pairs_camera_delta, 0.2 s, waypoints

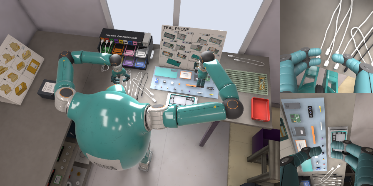R 362 -68 1310, 9 47 88, -21 87 -45, 18, tips 0 -18 129, 12 17 130, -12 17 131. L -127 -79 1496, 7 50 86, 99 -11 -2, 21, tips 0 20 130, 12 -18 131, -12 -18 130. Base. Camera 1348, -9 -47 -88

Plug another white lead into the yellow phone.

R: position x=+0 y=+0 z=+0 grip=+1 thumb thumb_x=+0 thumb_y=+0 thumb_z=+0 index index_x=+0 index_y=+0 index_z=+0 middle middle_x=+0 middle_y=+0 middle_z=+0 | L: position x=+11 y=+33 z=+13 rotation rx=+1.2 ry=+6.8 rz=+10.5 grip=-1 thumb thumb_x=+0 thumb_y=+0 thumb_z=+0 index index_x=+0 index_y=+0 index_z=+0 middle middle_x=+0 middle_y=+0 middle_z=+0 | base forward=+0 left=+0 turn_left=+0.0
